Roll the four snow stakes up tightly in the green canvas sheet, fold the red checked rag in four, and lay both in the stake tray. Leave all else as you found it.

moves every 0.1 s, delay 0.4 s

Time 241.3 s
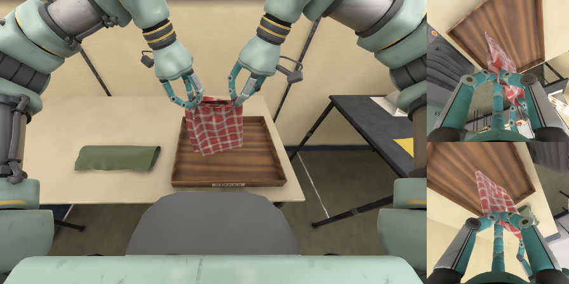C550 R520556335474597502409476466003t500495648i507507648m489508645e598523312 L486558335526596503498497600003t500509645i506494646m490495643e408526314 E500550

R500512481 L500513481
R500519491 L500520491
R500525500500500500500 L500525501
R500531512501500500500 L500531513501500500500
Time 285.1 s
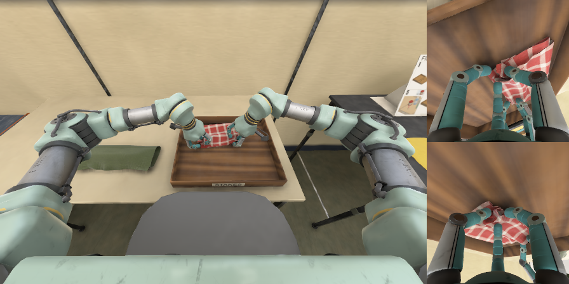C550 R527623359473595517413483454029t500478647i520511647m481511646e603566312 L488623355524595522476484596028t500522647i520489647m481489647e409568316 E500550

R503494497 L497494497
R506491496 L494490495
R510486496 L491485494
R513480497498500500500 L487479493498500500500
R519471500495500500500 L482471495495500500500
R524462503491500500500 L476462498490500500500
R528455507487500500500 L471455501487500500500
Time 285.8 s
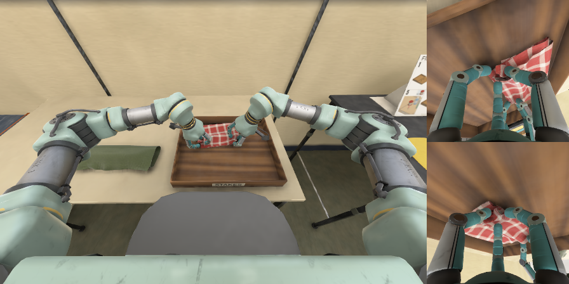C551 R527622359473595517413483454029t500478647i520511647m481511646e603566312 L488622355524595522476484596028t500522647i520489647m481489647e408568316 E500550

R529452509485500500500 L469452503485500500500
R524458508486500500500 L474458502487500500500
R518467505489500501500 L480468502489500500500
R510479502 L489480500
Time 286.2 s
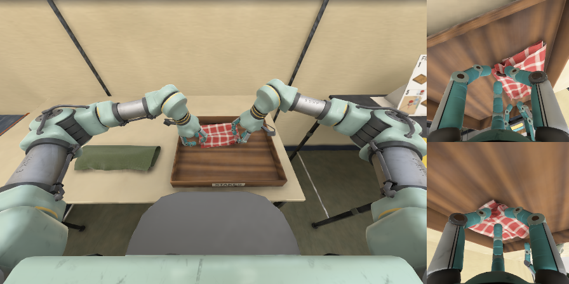C550 R532615359473595514413482455029t500478647i520511647m481511646e606561311 L483615353523595519476487596028t500522647i520489647m481489647e405563315 E500550

hold
L498495499
hold
hold
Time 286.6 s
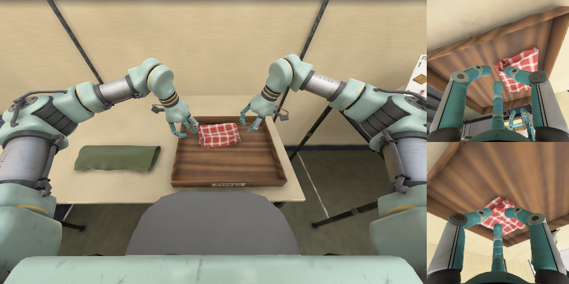C551 R540603361473596500413475458029t500478647i520511647m481511646e606552312 L475603354523597506476500597028t500522647i520489647m481489647e402554314 E500550

hold
R492498498501496499500t500492500i507504500m493504500 L492497498500501501500t500508500i507496500m493496500
R482496496502491498500t500484500i514508500m485508500 L481495497500503503500t500516500i514492500m486492500
R464493493503482496500t500477499i520512500m480511500 L463491496500506505500t500523500i520488500m480488500
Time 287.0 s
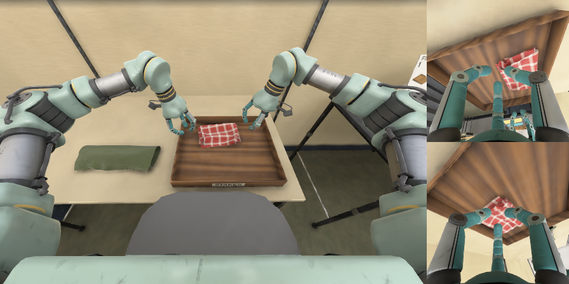C551 R541601361472596497413473459029t500478647i520511647m481511646e606550312 L474600354523597502476504597028t500522647i520489647m481489647e401552314 E500550

R448491490504474494500t500475499i523513500m477513500 L447488495500508508500t500525500i522487500m477487500
R436489487505467493500t500474500i524514500m476514500 L434486494500510510500t500526499i523486499m476486499
R429488486506463492500t500476500i524514500m476514500 L427484493500511511500t500523500i524486499m476486499
R426487485507461492500t500480500i519511499m481511499 L424484492500511511500t500520500i520488499m480488499
R425488485507461492500 L425484492500511511500t500513500
